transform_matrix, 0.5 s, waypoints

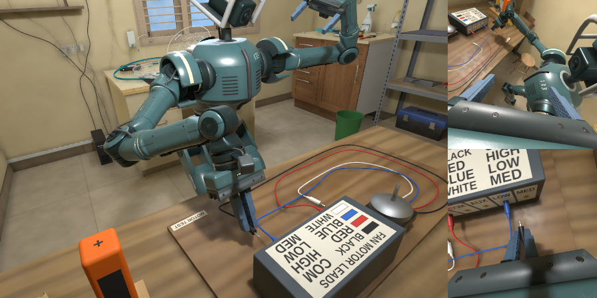R 563 -347 68, 43 -1 -90, 0 -100 0, 10. L 243 183 384, -1 -83 -56, -93 -20 31, 110. Base. Camera 867 -602 460, -72 49 -49, 58 81 -4
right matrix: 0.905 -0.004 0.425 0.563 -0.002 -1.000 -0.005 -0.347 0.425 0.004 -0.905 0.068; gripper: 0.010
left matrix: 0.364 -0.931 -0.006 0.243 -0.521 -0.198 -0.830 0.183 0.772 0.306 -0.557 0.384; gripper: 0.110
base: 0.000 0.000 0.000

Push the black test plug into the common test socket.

right matrix: 0.905 -0.004 0.424 0.580 -0.002 -1.000 -0.005 -0.255 0.424 0.004 -0.905 0.094; gripper: 0.000
left matrix: 0.364 -0.931 -0.006 0.243 -0.521 -0.198 -0.831 0.183 0.772 0.306 -0.557 0.384
